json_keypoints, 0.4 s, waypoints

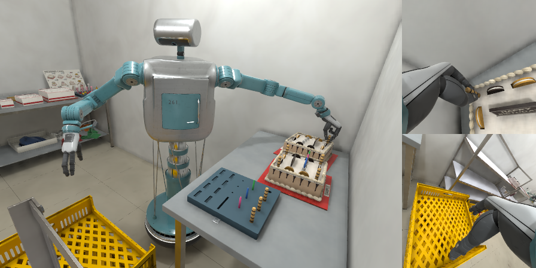R 325 -465 34, 0 0 -100, 100 0 0, 96, tips 15 -12 123, 21 106 124, 4 106 125. L 258 844 87, 0 -1 -100, -54 -84 0, 1, tips 16 -34 124, 16 -56 126, 7 -45 63. Base. Camera 1135 -107 506, -90 20 -38, 19 98 5
{"right": {"points": [324.8, -465.2, 154.4, 266.8, -465.3, 34.4, 382.8, -465.3, 34.4], "thumb": [15.0, -12.0, 123.1], "index": [21.2, 105.6, 124.3], "middle": [4.0, 106.3, 125.3]}, "left": {"points": [258.2, 844.5, 207.1, 252.5, 834.9, 87.1, 263.9, 852.6, 87.0], "thumb": [15.8, -34.2, 124.2], "index": [16.2, -56.1, 125.6], "middle": [6.8, -44.6, 63.0]}, "base": [0.0, 0.0, 0.000]}

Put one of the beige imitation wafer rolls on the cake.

{"left": {"points": [258.1, 844.5, 208.1, 251.9, 833.9, 88.2, 264.4, 853.7, 88.1], "thumb": [15.7, -32.0, 124.2], "index": [16.0, -58.4, 125.8]}}
